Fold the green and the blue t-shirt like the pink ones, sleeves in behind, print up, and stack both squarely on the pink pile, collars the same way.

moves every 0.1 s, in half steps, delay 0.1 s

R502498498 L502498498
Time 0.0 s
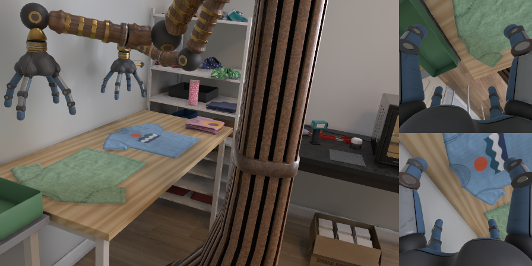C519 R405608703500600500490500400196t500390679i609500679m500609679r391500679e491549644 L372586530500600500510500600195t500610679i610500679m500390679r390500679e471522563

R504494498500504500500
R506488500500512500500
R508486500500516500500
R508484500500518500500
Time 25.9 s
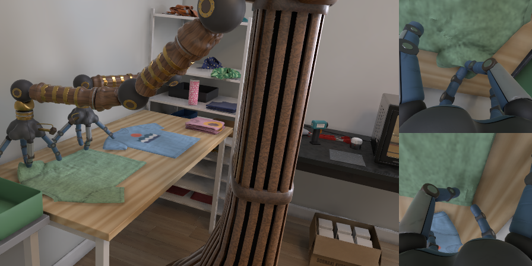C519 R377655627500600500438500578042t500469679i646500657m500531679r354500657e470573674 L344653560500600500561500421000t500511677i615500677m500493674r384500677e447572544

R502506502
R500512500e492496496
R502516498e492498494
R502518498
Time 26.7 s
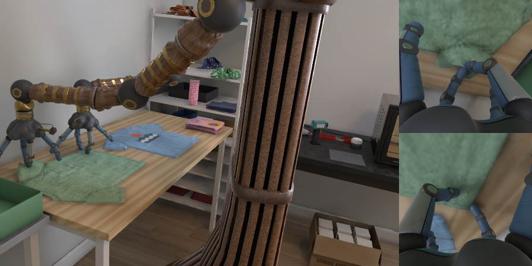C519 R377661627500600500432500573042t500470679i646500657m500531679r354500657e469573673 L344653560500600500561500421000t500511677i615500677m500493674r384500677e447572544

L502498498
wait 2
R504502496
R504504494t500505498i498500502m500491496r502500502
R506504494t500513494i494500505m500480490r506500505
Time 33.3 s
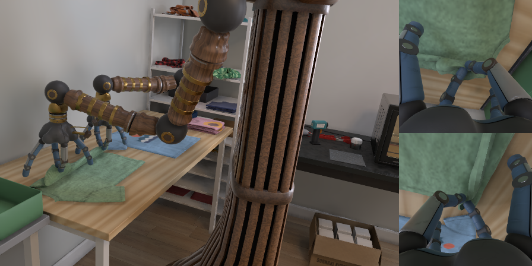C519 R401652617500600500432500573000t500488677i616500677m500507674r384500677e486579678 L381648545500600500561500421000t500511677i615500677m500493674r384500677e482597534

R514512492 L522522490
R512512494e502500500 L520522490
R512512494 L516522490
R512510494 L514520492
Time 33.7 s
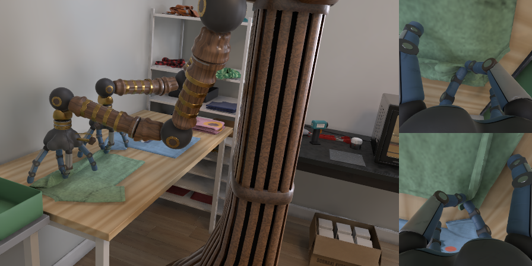C519 R404655616500600500432500573000t500488677i616500677m500507674r384500677e488580677 L385654544500600500561500421000t500511677i615500677m500493674r384500677e487599530

R510508494 L514516494
R506504496 L510508496
L504502496
hold
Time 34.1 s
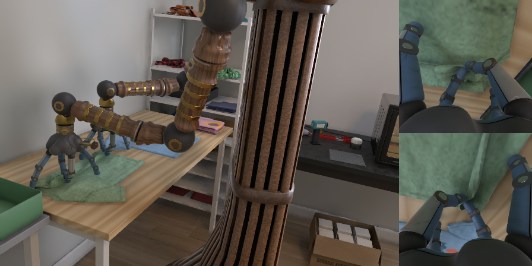C519 R405657615500600500432500573000t500488677i616500677m500507674r384500677e489581677 L387657543500600500561500421000t500511677i615500677m500493674r384500677e489601527

hold
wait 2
R496492502 L498494500
R490486504 L494488502
R488484504 L490486504
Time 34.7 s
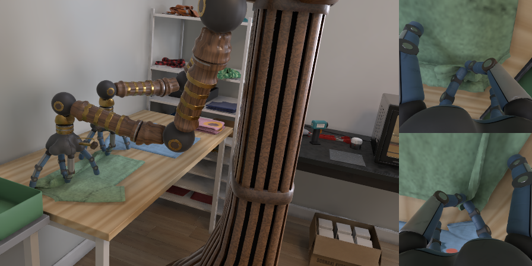C519 R405657615500600500432500573000t500488677i616500677m500507674r384500677e488581677 L387656543500600500561500421000t500511677i615500677m500493674r384500677e489601527

R486484504 L488486504
R484484506 L488486504
R482486506 L488486504
R482490506 L490490502
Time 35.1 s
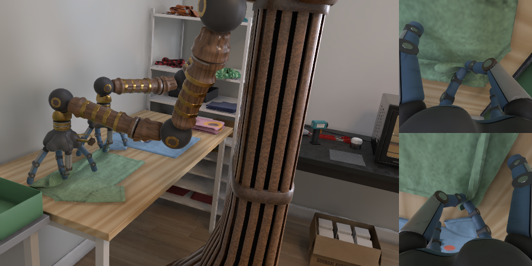C519 R401654617500600500432500573000t500488677i616500677m500507674r384500677e486579678 L384653544500600500561500421000t500511677i615500677m500493674r384500677e486599530

R484494506 L490496502
R486498506 L490502504
R486504504 L490506504
R488510504 L492510502
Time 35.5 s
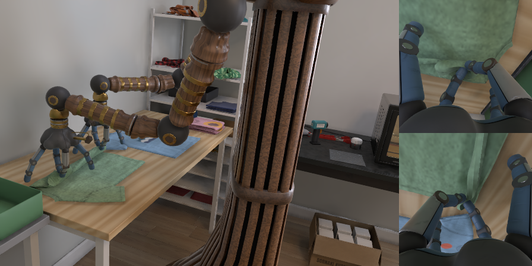C519 R397653618500600500432500573000t500488677i616500677m500507674r384500677e483578677 L381653545500600500561500421000t500511677i615500677m500493674r384500677e483598532

R488512504 L494512500
R490512502 L494512500
R494510502e488496500 L496510502
R498504500
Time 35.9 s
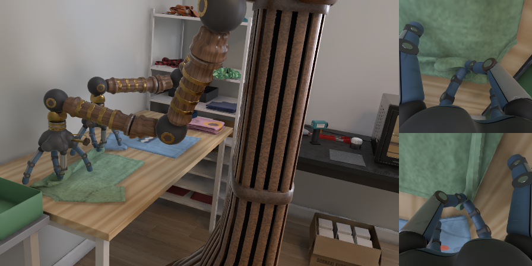C519 R394656620500600500432500573000t500488677i616500677m500507674r384500677e482578676 L379655546500600500561500421000t500511677i615500677m500493674r384500677e482597533

L500500498
R502498498
L502498498
hold
hold
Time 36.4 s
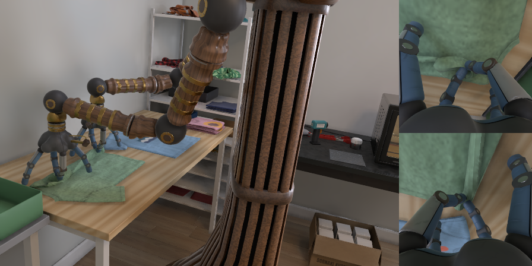C519 R394656620500600500432500573000t500488677i616500677m500507674r384500677e481578677 L379656546500600500561500421000t500511677i615500677m500493674r384500677e482597533

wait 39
R498492500 L496488500
R496484500 L490476502
R494480502 L486468504e480480524
R492478502 L482466506
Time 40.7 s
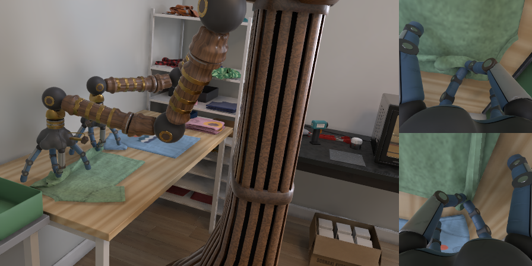C519 R393654620500600500432500573000t500488677i616500677m500507674r384500677e480577677 L377653547500600500561500421000t500511677i615500677m500493674r384500677e480596534

R490480502 L480466508
R488482502 L478468508
R486484504 L474472510
R482488506 L472478510
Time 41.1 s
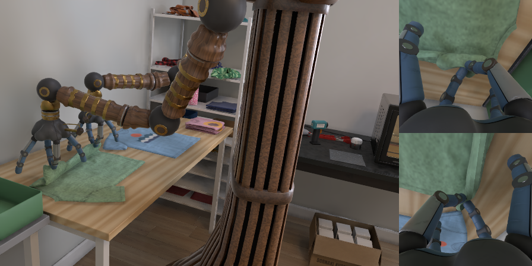C519 R390650621500600500432500573000t500488677i616500677m500507674r384500677e478576677 L372646549500600500561500421000t500511677i615500677m500493674r384500677e475592539

R480494508 L468482512
R478498508 L466488512
R480500508 L466492512
R480502508 L468496512
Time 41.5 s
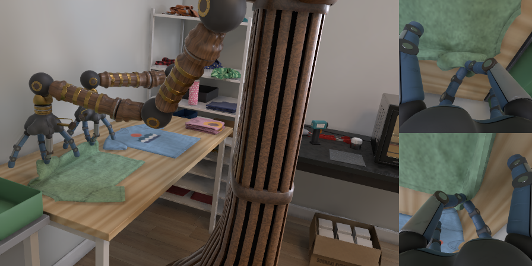C519 R385650623500600500432500573000t500488677i616500677m500507674r384500677e475574677 L364643552501600500561499421000t500511677i615500677m500493674r384500677e468587543

R482502506 L472498510
R486502504 L478498510
R496498500e490492502 L496500502
R508496496 L512500494
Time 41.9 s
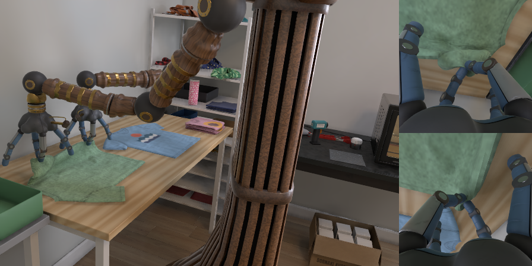C519 R381651625500600500432500573000t500488677i616500677m500507674r384500677e472573676 L358643554501600500561499421000t500511677i615500677m500493674r384500677e462582544

R516496494 L522500490e514508502
R518496492 L524498490
R518496492 L526500488
R518498492 L526504486
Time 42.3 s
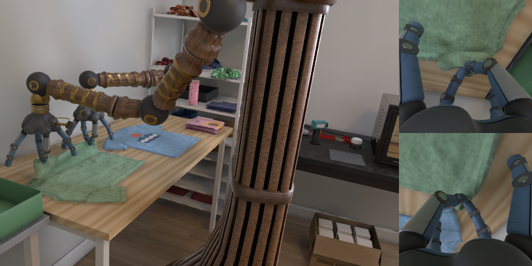C519 R384650624500600500432500573000t500488677i616500677m500507674r384500677e474573677 L362643553500600500561500421000t500511677i615500677m500493674r384500677e465585544

R520500490 L528504486
R520500490 L530506486
R522502490 L532506488
R522502490 L532510486
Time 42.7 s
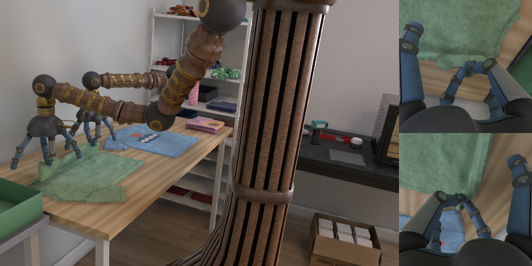C519 R388650622500600500432500573000t500488677i616500677m500507674r384500677e476575677 L368645550500600500561500421000t500511677i615500677m500493674r384500677e471589542

R520504490 L530512486
R518508492 L528514486
R516510492 L524516488
R516510492e504502500 L522520490
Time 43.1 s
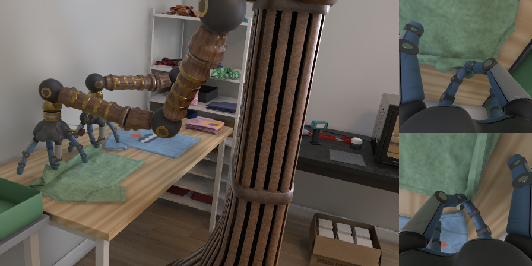C519 R392652620500600500432500573000t500488677i616500677m500507674r384500677e480577677 L375648548500600500561500421000t500511677i615500677m500493674r384500677e477593538

R514510492 L520522492
R514510494 L516520492
R512510494 L512520492
R510510494 L512522492e506502498
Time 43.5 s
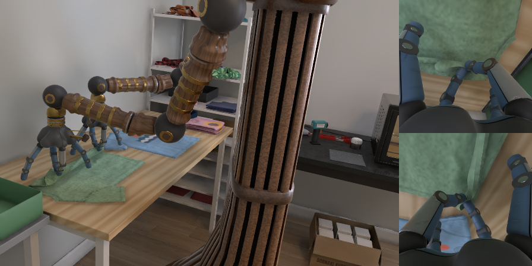C519 R395655619500600500432500573000t500488677i616500677m500507674r384500677e482578677 L378652546500600500561500421000t500511677i615500677m500493674r384500677e481596535

R508510496 L510520494
R508510496 L508516498
hold
hold
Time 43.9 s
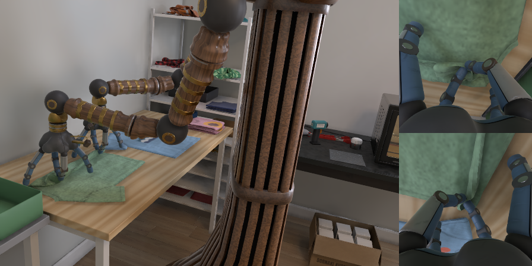C519 R397657619500600500432500573000t500488677i616500677m500507674r384500677e483579676 L380657546500600500561500421000t500511677i615500677m500493674r384500677e483597533

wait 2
R504498498m500477484 L504500496t500481487
R506498496t500514491i508500496m500484490r492500496 L506500494t500487491i508500496m500516489r492500496
R506498494t500502497i517500491m500500499r480500489 L506498492t500498497i520500489m500500499r483500491
R504498494t500495501i528500482m500510504r478500487 L506498492t500505501i521500488m500491504r473500483
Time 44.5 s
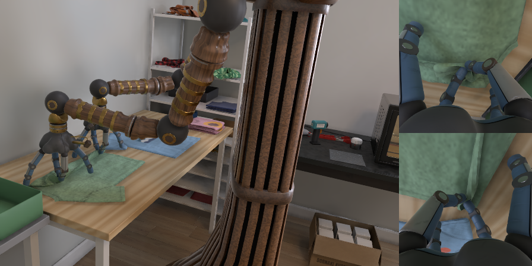C519 R397657619500600500432500573000t500488677i616500677m500507674r384500677e483579676 L380657546500600500561500421000t500511677i615500677m500493674r384500677e483598533

R504498494t500491501i523500484m500516505r480500486 Lt500510502i516500490m500484505r480500487
R506498494t500492502m500515506r486500489 L504500494t500509503i515500489m500485506r486500489
R506498494t500492501i506500495m500511502 L504498494t500509501m500489502r493500494
R506498494t500497501m500504501 L506498494t500502500m500497501
